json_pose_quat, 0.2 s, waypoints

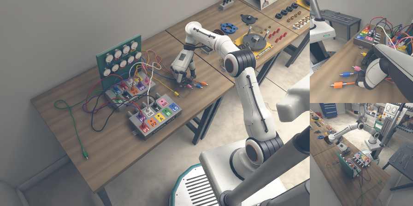R 584 88 14, -37 -18 -91, -45 89 1, 13, tips 24 42 155, 24 92 156, 9 61 105, -14 57 94, -30 55 84. Base. Camera -175 574 1059, 54 -21 -82, -30 -95 5
{"arm": {"position": [0.584, 0.088, 0.014], "rotation": [0.207, 0.225, -0.951, 0.046], "gripper": 0.013, "thumb": [0.024, 0.042, 0.155], "index": [0.024, 0.092, 0.156], "middle": [0.009, 0.061, 0.105], "ring": [-0.014, 0.057, 0.094], "little": [-0.030, 0.055, 0.084]}, "base": [0.000, 0.000, 0.000]}

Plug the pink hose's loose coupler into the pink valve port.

{"arm": {"position": [0.578, 0.086, -0.001], "rotation": [0.205, 0.225, -0.951, 0.046], "gripper": 0.010, "thumb": [0.024, 0.043, 0.155], "index": [0.024, 0.088, 0.156], "middle": [0.009, 0.062, 0.105]}}
